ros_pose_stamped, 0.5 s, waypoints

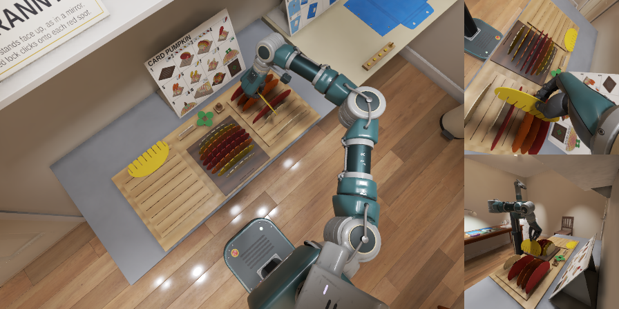R 576 -374 230, -5 -36 -93, 11 93 -36, 0, tips 15 39 123, 24 51 125, 7 52 124, -10 42 56, -22 42 51. Base. Camera 272 34 1082, 20 -19 -96, -65 -76 1
pose: {position: {x: 0.5762, y: -0.3739, z: 0.2302}, orientation: {x: -0.058, y: -0.981, z: 0.182, w: 0.015}}
gripper: {position: 0.0000}
thumb: {thumb_x: 0.0154, thumb_y: 0.0391, thumb_z: 0.1235}
index: {index_x: 0.0237, index_y: 0.0513, index_z: 0.1254}
middle: {middle_x: 0.0067, middle_y: 0.0519, middle_z: 0.1245}
ring: {ring_x: -0.0099, ring_y: 0.0422, ring_z: 0.0559}
little: {little_x: -0.0217, little_y: 0.0418, little_z: 0.0508}
base: {forward: 0.0000, left: 0.0000, turn_left: 0.000}

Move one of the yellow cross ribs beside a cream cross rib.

pose: {position: {x: 0.5544, y: -0.3954, z: 0.2618}, orientation: {x: -0.338, y: -0.936, z: 0.086, w: 0.037}}
thumb: {thumb_x: 0.0168, thumb_y: 0.0517, thumb_z: 0.1195}
index: {index_x: 0.0218, index_y: 0.0452, index_z: 0.1227}
middle: {middle_x: 0.0060, middle_y: 0.0466, middle_z: 0.1220}
ring: {ring_x: -0.0100, ring_y: 0.0424, ring_z: 0.0558}
little: {little_x: -0.0210, little_y: 0.0410, little_z: 0.0514}
base: {forward: 0.0000, left: -0.0002, turn_left: 0.000}
